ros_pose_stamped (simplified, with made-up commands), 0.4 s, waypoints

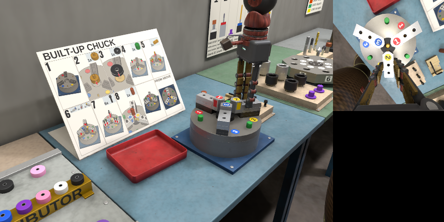R 436 173 142, -1 0 -100, 96 -29 -1, 32. Camera -93 780 507, 75 -47 -47, -53 -85 1
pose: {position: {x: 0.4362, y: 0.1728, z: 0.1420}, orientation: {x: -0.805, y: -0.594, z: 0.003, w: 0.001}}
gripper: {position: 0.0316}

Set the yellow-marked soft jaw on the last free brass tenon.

pose: {position: {x: 0.4358, y: 0.1731, z: 0.1370}, orientation: {x: -0.804, y: -0.594, z: 0.000, w: 0.003}}
gripper: {position: 0.0225}
